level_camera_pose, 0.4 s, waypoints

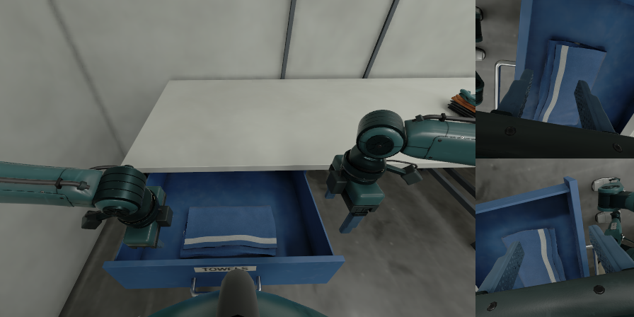R 226 400 271, 0 100 0, 3 0 -100, 80. L -180 451 250, -2 97 23, -1 -23 97, 52. Base. Head 0 42. Camera 1333, 0 67 74, 100 0 0
R556600318500600500503500400080 L455613312498597523499477597052 B500500500 E500500

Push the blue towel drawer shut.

R556600318500600499503499400080 L467619295499595531498469595044 E500499
